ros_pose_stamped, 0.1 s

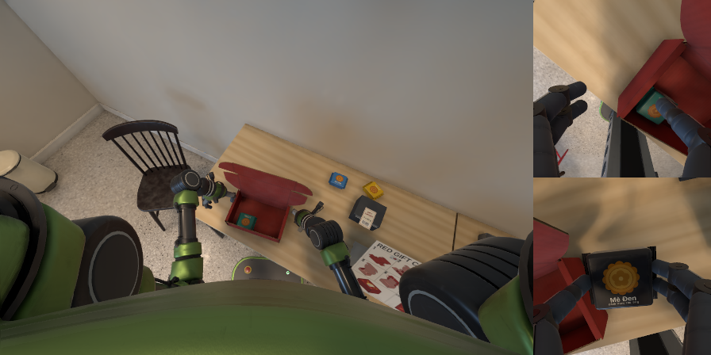R 321 -148 949, 25 -20 -95, -57 -82 3, 67, tips 0 -43 145, 12 40 147, -12 41 147. L 380 218 943, 0 0 -100, 26 -96 0, 78, tips 0 48 145, 12 -48 147, -12 -47 147. Base. Camera 92 4 1783, 45 3 -89, 7 -100 0
right_pose: {position: {x: 0.3206, y: -0.1476, z: 0.9490}, orientation: {x: 0.943, y: -0.292, z: 0.149, w: 0.060}}
right_gripper: {position: 0.0665}
right_thumb: {thumb_x: 0.0000, thumb_y: -0.0428, thumb_z: 0.1453}
right_index: {index_x: 0.0115, index_y: 0.0402, index_z: 0.1468}
right_middle: {middle_x: -0.0115, middle_y: 0.0415, middle_z: 0.1470}
left_pose: {position: {x: 0.3805, y: 0.2184, z: 0.9435}, orientation: {x: 0.991, y: 0.133, z: 0.000, w: 0.001}}
left_gripper: {position: 0.0779}
left_thumb: {thumb_x: 0.0000, thumb_y: 0.0475, thumb_z: 0.1452}
left_index: {index_x: 0.0115, index_y: -0.0475, index_z: 0.1466}
left_middle: {middle_x: -0.0115, middle_y: -0.0474, middle_z: 0.1468}
base: {forward: 0.0000, left: 0.0000, turn_left: 0.000}

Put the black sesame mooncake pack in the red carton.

right_pose: {position: {x: 0.3324, y: -0.0847, z: 0.9426}, orientation: {x: 0.959, y: -0.226, z: 0.160, w: 0.058}}
right_gripper: {position: 0.0520}
right_thumb: {thumb_x: 0.0000, thumb_y: -0.0356, thumb_z: 0.1445}
right_index: {index_x: 0.0115, index_y: 0.0356, index_z: 0.1462}
right_middle: {middle_x: -0.0115, middle_y: 0.0356, middle_z: 0.1463}
left_pose: {position: {x: 0.3810, y: 0.2182, z: 0.9433}, orientation: {x: 0.991, y: 0.133, z: 0.000, w: 0.000}}
left_gripper: {position: 0.0780}
left_thumb: {thumb_x: 0.0000, thumb_y: 0.0478, thumb_z: 0.1452}
left_index: {index_x: 0.0115, index_y: -0.0472, index_z: 0.1466}
left_middle: {middle_x: -0.0115, middle_y: -0.0470, middle_z: 0.1468}
base: {forward: 0.0001, left: 0.0000, turn_left: 0.000}
